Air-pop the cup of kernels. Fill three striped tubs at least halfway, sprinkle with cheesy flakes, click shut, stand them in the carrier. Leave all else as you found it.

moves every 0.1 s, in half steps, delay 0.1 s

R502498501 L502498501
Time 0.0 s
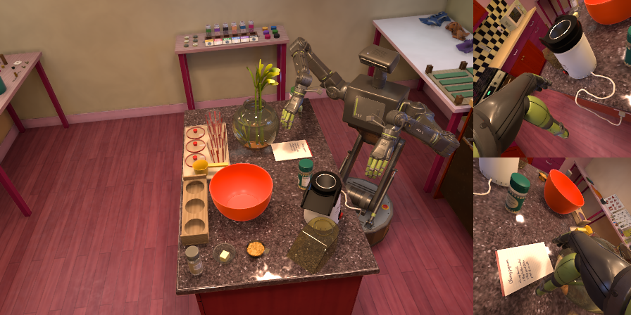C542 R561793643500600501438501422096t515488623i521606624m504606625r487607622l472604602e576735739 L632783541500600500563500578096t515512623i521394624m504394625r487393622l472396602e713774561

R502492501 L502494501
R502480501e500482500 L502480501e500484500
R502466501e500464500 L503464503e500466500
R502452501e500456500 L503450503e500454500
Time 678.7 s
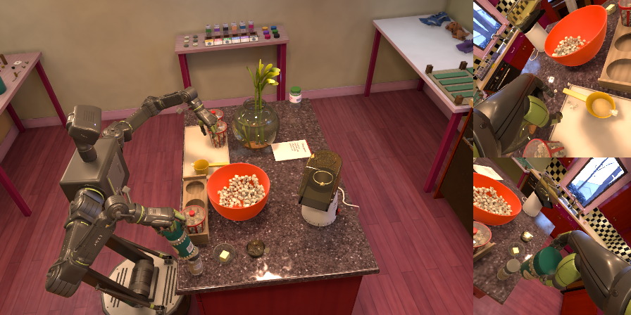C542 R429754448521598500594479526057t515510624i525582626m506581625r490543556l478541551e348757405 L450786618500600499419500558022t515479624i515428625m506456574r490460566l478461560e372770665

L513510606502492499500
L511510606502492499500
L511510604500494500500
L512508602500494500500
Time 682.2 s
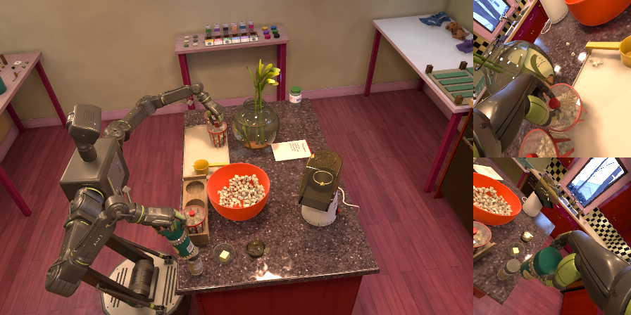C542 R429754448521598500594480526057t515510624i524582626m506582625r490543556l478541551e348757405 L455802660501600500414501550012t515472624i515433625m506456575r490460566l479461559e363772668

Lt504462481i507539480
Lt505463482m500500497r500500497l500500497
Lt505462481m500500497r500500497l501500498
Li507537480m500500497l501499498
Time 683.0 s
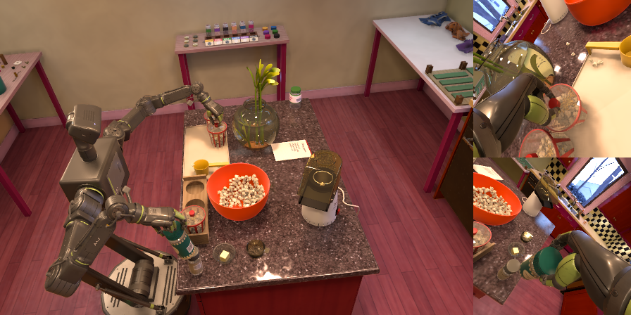C542 R429754448521598500594480526057t515510624i524582626m506582625r490543556l478541551e348757405 L455802660501600500414501550007t515468623i515436625m507456567r490460560l479460554e363772668

L499496498t503475490i505526489m500500497r500499498l500499498
L497492497t503477491i505525490m500499498r500499498
L497482495t502478492i504523491m500499498l500499499
L495468495t502479493i503523492r499499499l500499499
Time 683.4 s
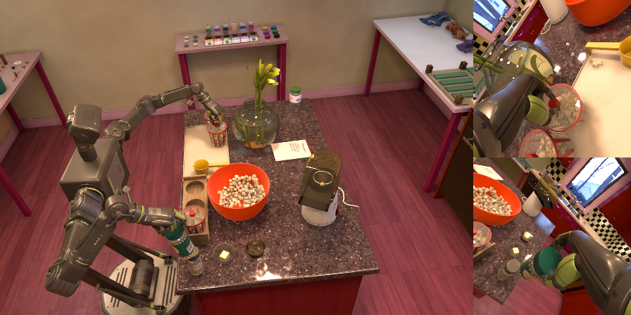C542 R430754448521598500594480526057t515510624i524582626m506582625r490543556l478541551e348757405 L455802660500600500414500550007t516468623i520436625m507456563r490459557l479459552e363771668

L495450488t505473489i500530487r499499499
L494430482t505468486i505532485
L490428467500502500500t504471488i505529487r500499499
L482442446500504500500t503474490i505526489
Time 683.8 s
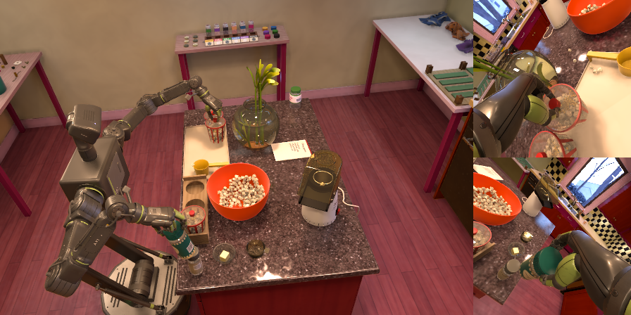C542 R429754448521598500594480526057t515510624i524582626m506582625r490543556l478541551e348757405 L455790657501600500414501550008t516469624i516437625m507455562r490458556l478458551e365770668

L475462428500506500500t503476491i503524490
L470476412500508500500
L469486402500508500500t503478492i504522492
L469488400500508500500
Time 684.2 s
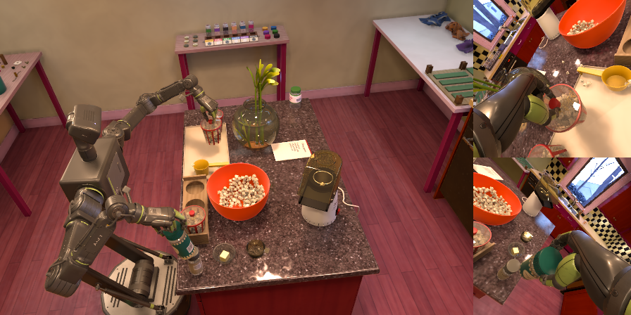C542 R429754448521598500594480526057t515510624i524582626m506582625r490543556l478541551e348757405 L449783640501600501416500555008t516469624i517436625m507455562r490457556l478458551e364768668

L469490400500508502500
L469490400498508501500t502478492e518496494
L469488402498508500500e523496491
L469488402498508500500e530498487
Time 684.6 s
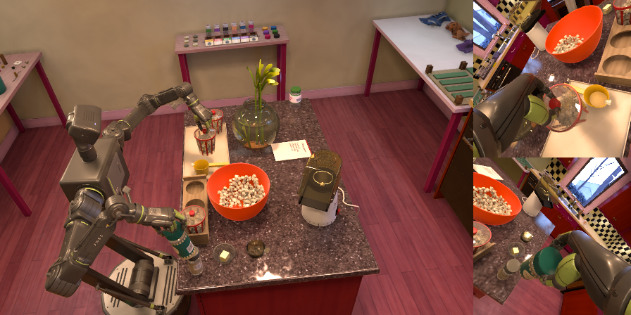C542 R430754448521598500594480526057t515510624i524582626m506582625r490543556l478541551e348757405 L443781618500600501419500559008t516469624i516436625m507455562r490457556l478458551e366768667

L471488400498510500500e542500482
L473492401500510500500e549502477
L478496400500508502500e559502469
L484492397498510500500
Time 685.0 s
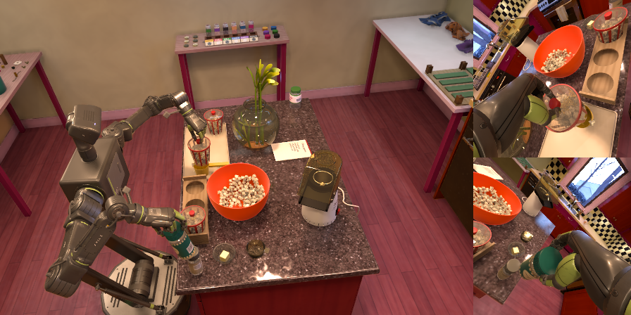C542 R429754448521598500594480526057t515510624i524582626m506582625r490543556l478541551e348757405 L437780596500600501424500565008t516469624i516436625m507455562r490457556l478458551e375769664

L487496396500510500500
L489498394500510500500
L491500395498512500500
L491500397498512500500
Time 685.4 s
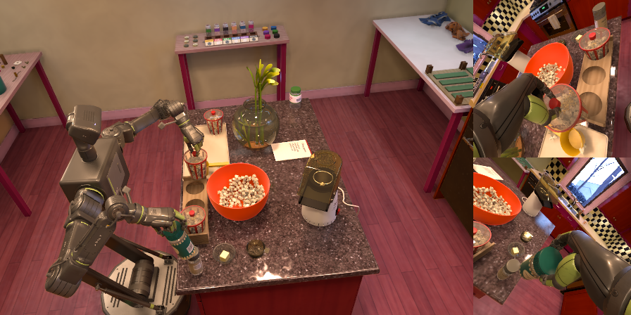C542 R430754448521598500594480526057t515510624i524582626m506582625r490543556l478541551e348757405 L435780573500600501429500570008t516469624i516436625m507455562r490457556l478458551e390768654

L490500399500510500500
L492500399500508500500
L492504399498508500500
L491514405498506500500
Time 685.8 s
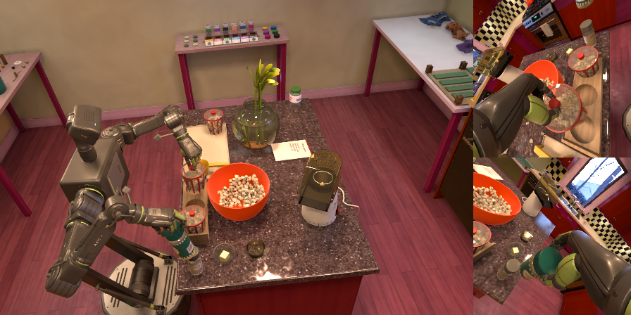C542 R429754447521598500594480526057t515510624i524582626m506582625r490543556l478541551e348757405 L433781551500600501434499575008t516469624i516436625m507455562r490457556l478458551e404767638

L491522421e532498438
L493528445
L495526472
Ri499484498m499482495 L496522491
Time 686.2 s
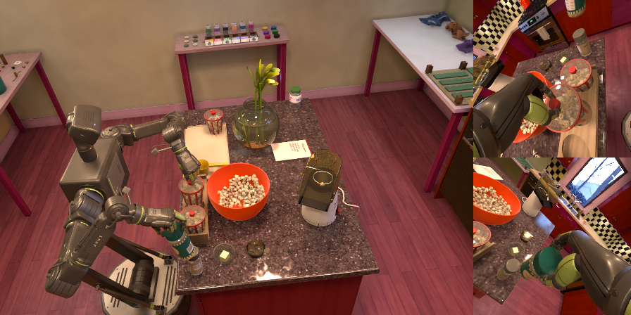C542 R429754447521598500594480526057t515510624i524582626m506582625r490543556l478541551e348756405 L432786535500600501436499577008t516469624i516436625m507455562r490457556l478458551e411767625

L498512501
L497504503
hold
hold
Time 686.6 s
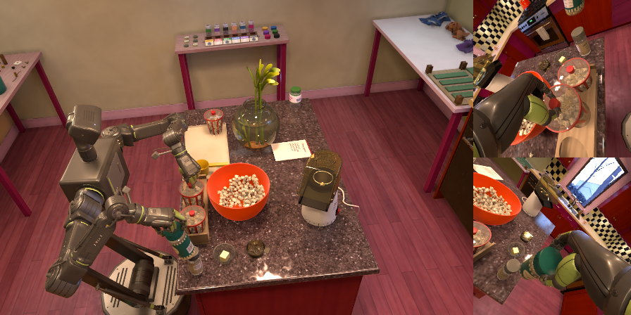C542 R429754448521598500594480526057t515510624i524582626m506581625r490543556l478541551e348757405 L432789534500600500436500577008t516469624i516436625m507455562r490457556l478458551e412770624

hold
hold
L499496506
hold
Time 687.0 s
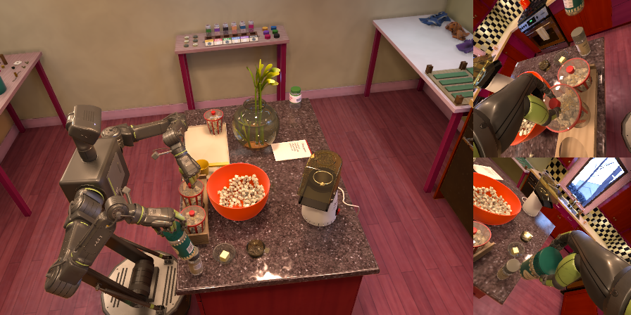C542 R429754447521598500594480526057t515510624i524582626m506581625r490543556l478541551e348757405 L432789534500600500436500577008t516469624i516436625m507455562r490457556l478458551e412770624

hold
hold
hold
hold
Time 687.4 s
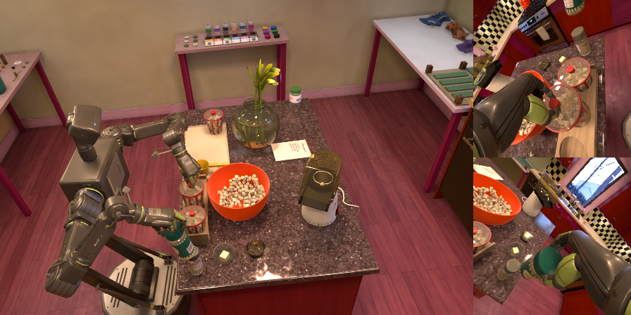C542 R429754448521598500594480526057t515510624i524582626m506581625r490543556l478541551e348757405 L432789535500600500436500577008t516469624i516436625m507455562r490457556l478458551e411770625

hold
hold
hold
hold
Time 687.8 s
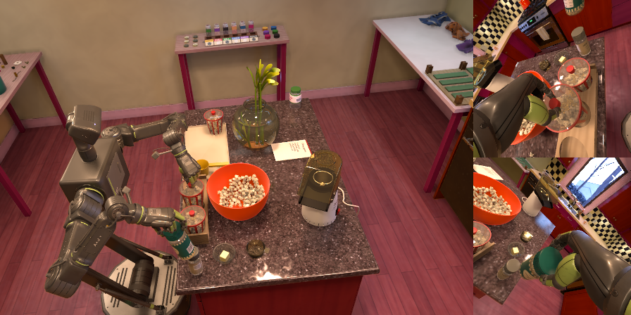C542 R429754447521598500594480526057t515510624i524582626m506581625r490543556l478541551e348757405 L432789535500600500436500577008t516469624i516436625m507455562r490457556l478458551e411770625

hold
hold
hold
L495502503
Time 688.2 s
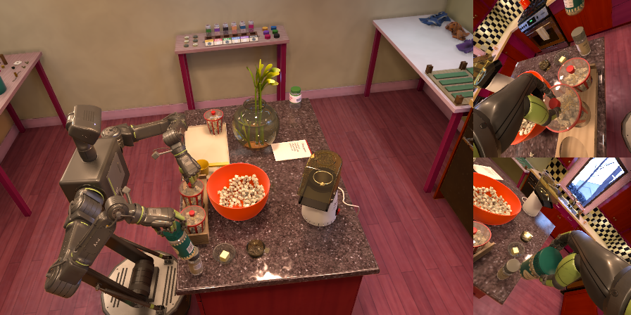C542 R429754447521598500594480526057t515510624i524582626m506581625r490543556l478541551e348757405 L432789535500600500436500577008t516469624i516436625m507455562r490457556l478458551e411770625

Rt501534493m500483496 L493510504
L493520504
L495526505i503523491
L497528503
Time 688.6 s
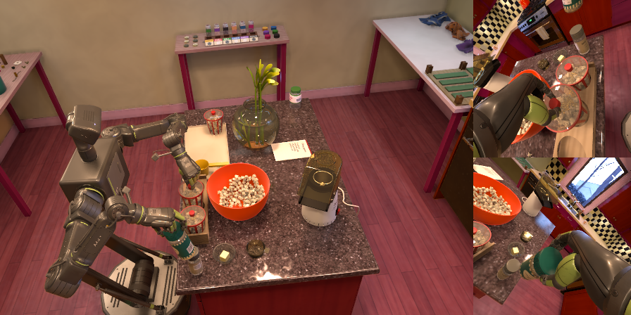C542 R429754447521598500594480526057t515510624i524582626m506582625r490543556l478541551e348757405 L431792535500600500436500577008t516469624i516436625m507455562r490457556l478458551e411771625

L499528504
L499526504
L500518502t501479492
L498510501
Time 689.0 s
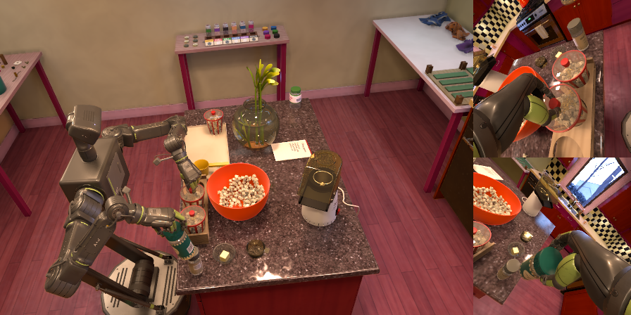C542 R429754447521598500594480526057t514510624i524582626m506582625r490543556l478541551e348757405 L431799535500600500436500577008t516469624i515436625m507455562r490457556l478458551e410775626

hold
hold
Lt501477492i504524490
hold
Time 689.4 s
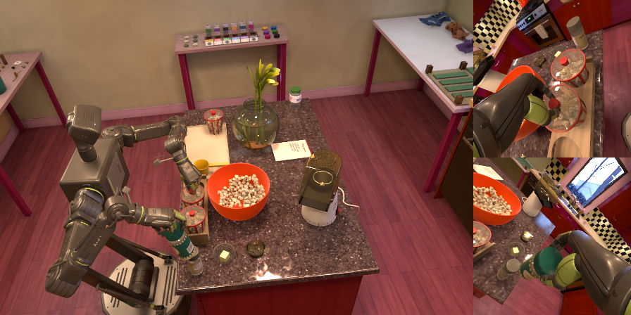C542 R429754447521598500594480526057t514510624i524582626m506582625r490543556l478541551e348757405 L431800535500600500436500577008t516469624i515436625m507455562r490457556l478458551e410776627

L497500503
L497504503
L498506501
L500506502t502475491i505524490
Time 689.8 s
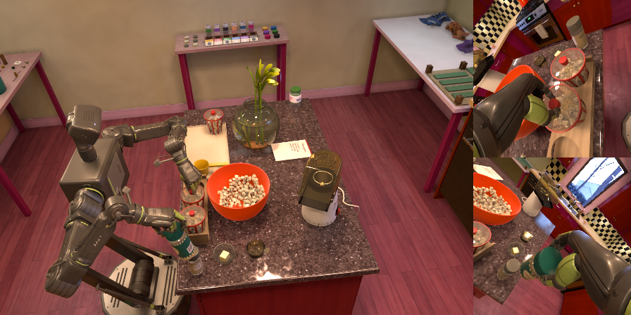C542 R429754447521598500594480526057t514510624i524582626m506582625r490543556l478541551e348757405 L431801535500600500436500577009t515470624i515437625m507455562r490457556l478458551e409777627

L500506502
L497508503
L497496503t504470487i499530485
Lt507466484i498533482
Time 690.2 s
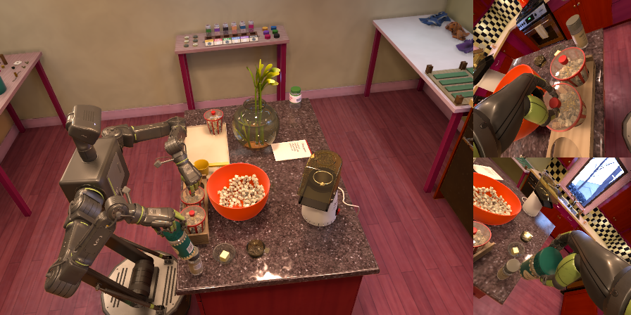C542 R429754447521598500594480526057t514510624i524582626m506582625r490543556l478541551e348757405 L431802535500600500436500577007t513469623i524438625m507455562r490457556l478458551e409778627

Lt510466484
hold
Lt510465483i505533483
hold
